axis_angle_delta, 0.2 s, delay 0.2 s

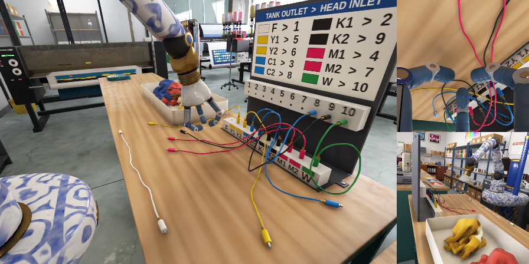R 562 140 943, 29 -2 -96, 94 19 28, 24, tips 0 -20 133, 17 10 133, -18 10 133. Base. Camera 289 -338 1190, 41 80 -44, 88 -47 -3

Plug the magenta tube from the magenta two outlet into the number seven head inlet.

position: -5.3 7.6 -4.4; rotation: -0.15 0.39 0.91 31.0; gripper: 2.4; thumb: 0.0 0.0 0.0; index: 0.0 0.0 -0.1; middle: 0.0 0.0 0.1
base: 0.0 0.0 0.0
